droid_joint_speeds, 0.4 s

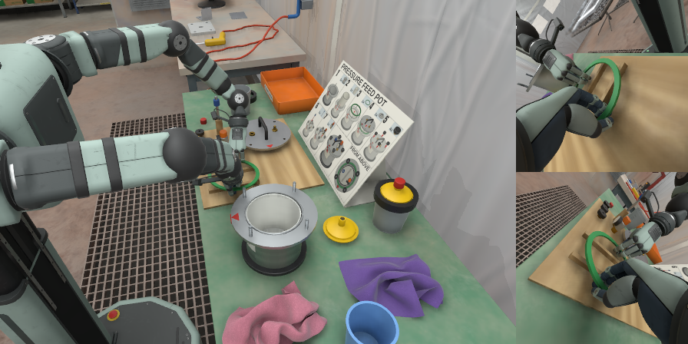R joints 85 -13 48 67 14 -4 -80, 436 182 26, 0 -1 -100, 18 98 -1, 0, tips 14 36 102, 19 46 104, 5 45 103, -9 34 52. L joints 93 32 -2 61 -43 -49 -103, 462 329 26, 0 1 -100, 16 99 1, 0, tips 13 -33 102, 19 -45 104, 5 -46 103, -8 -34 53. Torso joints 810. Camera 427 -577 719, 9 77 -63, 99 -14 -3

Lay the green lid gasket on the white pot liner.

[0.02, 0.01, 0.00, 0.02, 0.00, 0.01, 0.01, 1.00, 0.000, 0.002, 0.001, 0.001, -0.002, 0.001, 0.000, -0.002, 0.001, 0.000, 0.003, -0.006, 0.02, 0.00, -0.01, 0.01, 0.00, 0.00, 0.00, 1.00, 0.000, 0.000, 0.000, 0.000, 0.000, 0.000, 0.000, 0.000, 0.000, 0.000, 0.000, -0.006, 0.000]
